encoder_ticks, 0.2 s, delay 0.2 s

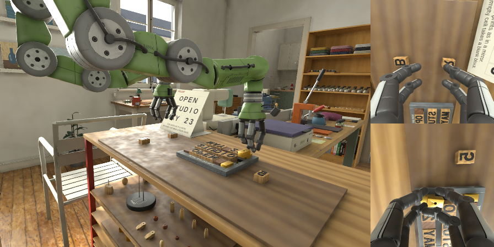R joints 0 26 45 25 135 120 -48, 631 -218 73, -1 -8 -100, -99 -11 2, 12, tips 19 -14 147, 18 14 147, -18 -13 131, -18 -18 148. L joints -1 -3 64 52 119 149 -54, 535 193 115, 0 0 -100, 99 11 0, 43, tips 18 29 147, 18 -30 146, -18 -29 147, -18 29 146. Torso joints 713. Base. Camera 41 -615 285, 60 78 -20, 80 -60 3
2048,2344,2561,2335,3580,3410,1507,12,19,-14,147,18,14,147,-18,-13,131,-18,-18,148,2042,2018,2776,2636,3405,3741,1432,43,18,29,147,18,-30,146,-18,-29,147,-18,29,146,713,0,0,2048

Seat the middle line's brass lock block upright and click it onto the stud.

2052,2168,2699,2417,3551,3454,1478,12,19,-14,147,18,14,147,-18,13,146,-18,-14,147,2042,2016,2762,2654,3404,3742,1431,43,18,29,147,18,-30,146,-18,-30,147,-18,30,146,717,0,0,2047
